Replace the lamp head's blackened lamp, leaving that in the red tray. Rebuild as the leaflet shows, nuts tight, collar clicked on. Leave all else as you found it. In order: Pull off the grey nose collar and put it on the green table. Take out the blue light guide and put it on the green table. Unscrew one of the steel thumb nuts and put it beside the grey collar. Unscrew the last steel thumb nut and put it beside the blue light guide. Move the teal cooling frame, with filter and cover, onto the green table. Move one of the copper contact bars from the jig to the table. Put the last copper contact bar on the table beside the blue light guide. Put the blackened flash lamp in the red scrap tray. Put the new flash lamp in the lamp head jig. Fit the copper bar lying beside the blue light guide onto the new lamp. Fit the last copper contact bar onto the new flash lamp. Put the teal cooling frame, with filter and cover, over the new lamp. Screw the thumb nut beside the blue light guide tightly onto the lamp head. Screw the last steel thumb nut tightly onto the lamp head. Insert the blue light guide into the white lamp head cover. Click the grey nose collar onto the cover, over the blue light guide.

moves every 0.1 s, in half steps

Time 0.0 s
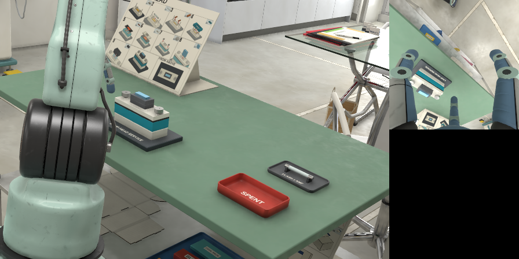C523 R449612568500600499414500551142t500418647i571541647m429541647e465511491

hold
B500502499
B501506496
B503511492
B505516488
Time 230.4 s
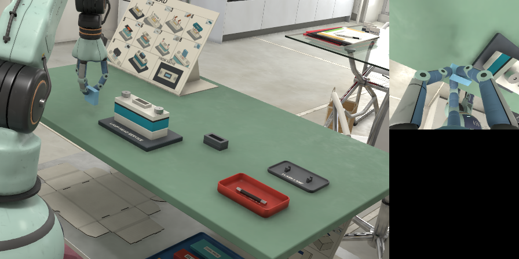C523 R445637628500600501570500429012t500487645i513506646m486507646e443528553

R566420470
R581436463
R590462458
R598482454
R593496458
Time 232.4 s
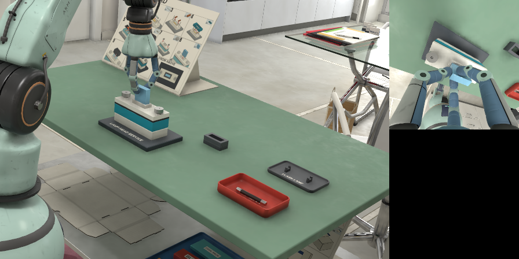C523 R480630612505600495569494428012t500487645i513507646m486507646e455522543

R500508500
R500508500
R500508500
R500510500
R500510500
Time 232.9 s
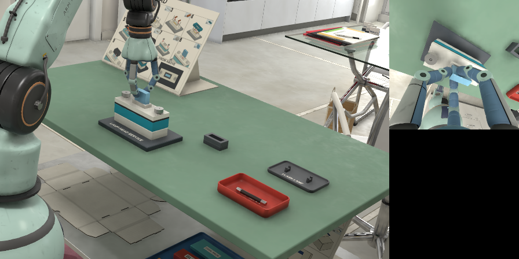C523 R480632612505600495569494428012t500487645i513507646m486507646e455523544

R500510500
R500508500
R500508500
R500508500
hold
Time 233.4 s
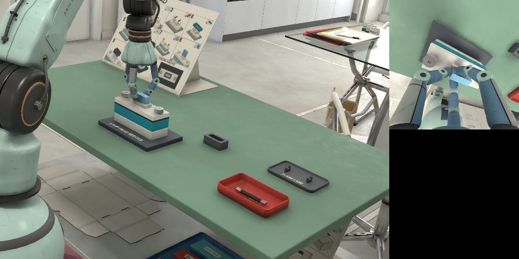C523 R480635612505600495569494428012t500487645i513507646m487507646e455524545

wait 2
R500502500t500503499i494498497m507497497
Rt500499500i499500500m501500500
Rt500498500i502501500m498501500
Rt500496500i503502500m496502500
Rt500496500i503502500
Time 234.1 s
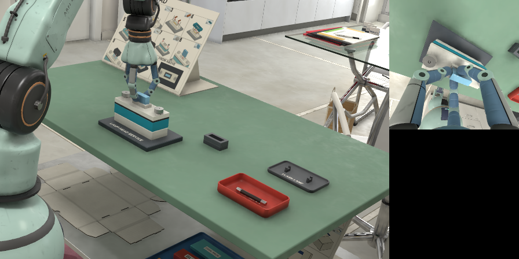C523 R479635612505600495569494428017t500485645i515508646m485508646e455524545

R500500500i503502500m497502500
Rt500497500
Rt500497500i502502500
R500486500t500497501m499501501
R500464500
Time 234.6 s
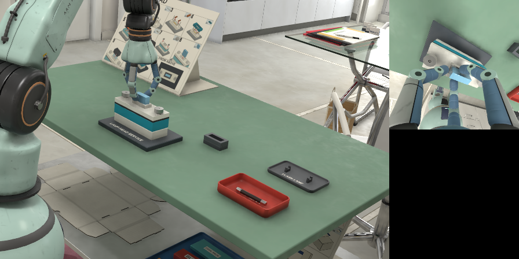C523 R480633612505600496569494428026t500479646i518510646m481510646e455524544

R522454495501500502500t500488501i511506501m490507501
R559460487
R591476481501500502500i509505500m492505500
R613494478503498503500t500496500
R618510476503498503500
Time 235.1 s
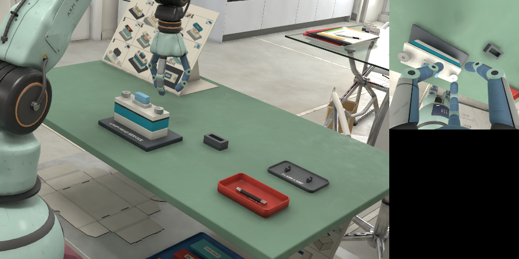C523 R501626607502600498570497428049t500467647i528516646m472516647e462523540

R617524477
R610546478501498502500
R598570480504498502500
R582578483
R569572486
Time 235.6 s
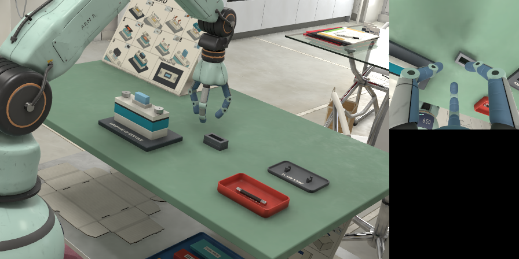C523 R527642602500600499570500429050t500467647i529516646m472516647e477535543

R548550491
R522524495500500500500
R504504499
hold
hold
hold
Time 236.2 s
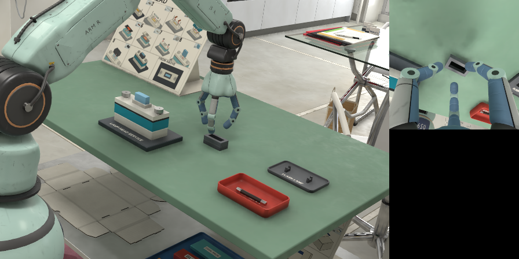C523 R532646601500600500570500429050t500467647i529516646m472516647e482541544

R498520501
R498540501502498499500
R501544502
R501536502t500506500i495497500m506497500
R500518500t500512500i490494500m510494500
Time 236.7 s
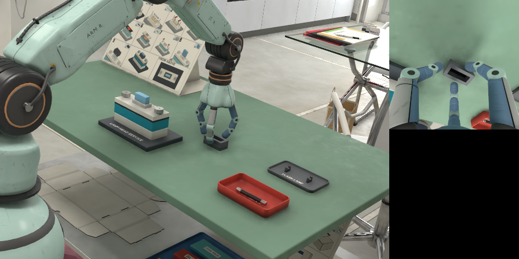C523 R532655601500600500571500430048t500468647i528516646m473516647e483545546

Rt500509500i493496500m507496500
R500500500t500505498i493497498m507496497
Rt500510495i486492493m515491492
Rt500516492i479488488m522487487
Ri479488489
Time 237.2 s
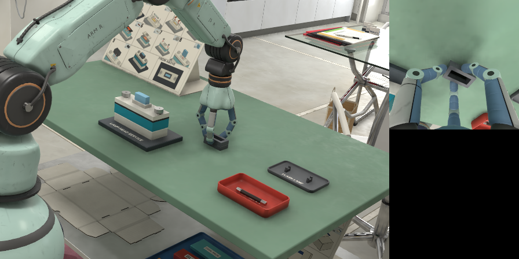C523 R532655601501600500571500430032t500476646i522512646m479511646e483545546

Ri480489490
Ri480490490m521490490
hold
hold
R500488500
R497474500
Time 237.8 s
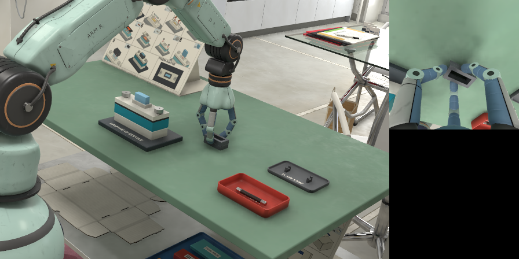C523 R532654601501600500571500430032t500477645i522511645m479511646e483544546

R487448503
R473424505
R450410508
R429406512
R414412515
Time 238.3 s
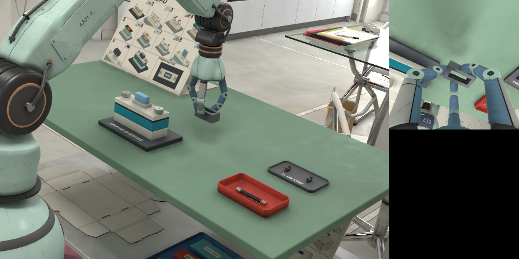C523 R522634603501600501571500430032t500477645i522511645m479511646e474531541

R402424517
R389452520498502501500
R380478522
R383492523
R392498521
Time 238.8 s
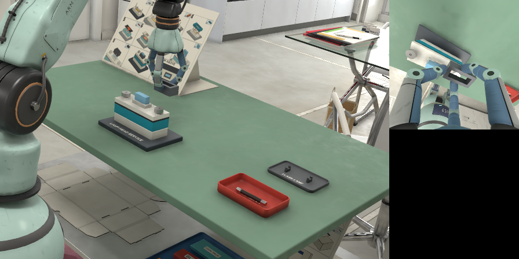C523 R492623609501600500570499429032t500477645i522511645m479511646e459520538

R419510516
R452520509
R480516504
R496506501501500502500
hold
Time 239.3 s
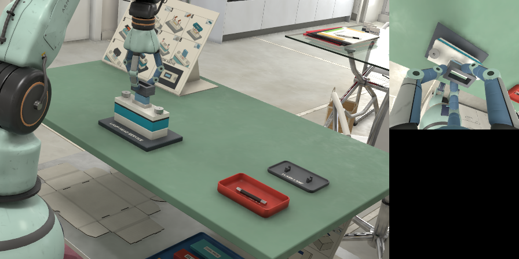C523 R480626611501600500570499429032t500477645i522511645m479511646e455520539

hold
R500502500
R500506500
R500510500t500514494i479491490
R500510500
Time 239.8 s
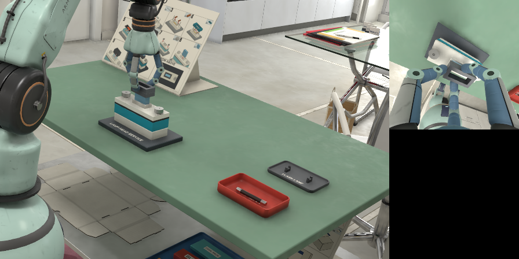C523 R480627611501600500570500429032t500477645i522512645m479511646e455520539

R500510500500502500500
R500510500
R500510500
R500510500
R500512500
